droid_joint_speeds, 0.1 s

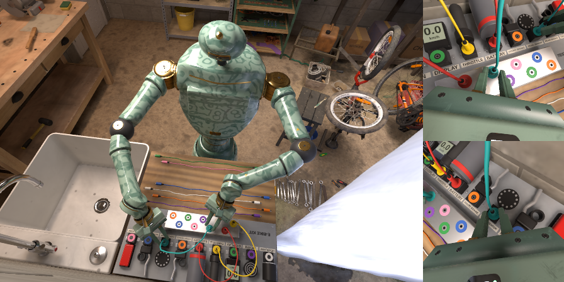R joints 87 27 -91 57 116 -52 -15, 694 -143 64, 39 47 -79, 77 -64 1, 23. L joints 94 23 -106 89 69 -53 68, 615 37 65, 54 -30 -79, -49 -87 -1, 23. Torso joints 320. Base. Camera 823 40 997, -55 -5 -83, -13 99 3

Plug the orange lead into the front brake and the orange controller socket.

[0.14, 0.26, -0.06, 0.45, -0.10, -0.02, 0.28, 0.79, 0.15, 0.17, 0.04, 0.37, 0.05, -0.21, 0.19, 0.79, -0.001, 0.000, 0.000, 0.00]
